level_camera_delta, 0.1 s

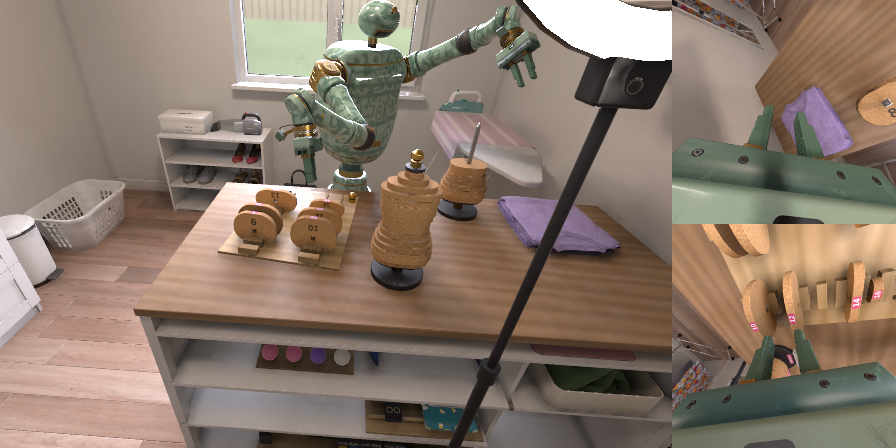R -53 438 949, 17 95 -28, 19 24 95, 28. L 579 157 1106, 23 70 -68, -41 70 58, 29. Base. Camera 1443, 2 53 85, 100 -5 0

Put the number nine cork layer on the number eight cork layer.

R445507486508501497503 L500500500500500500500 B500500500
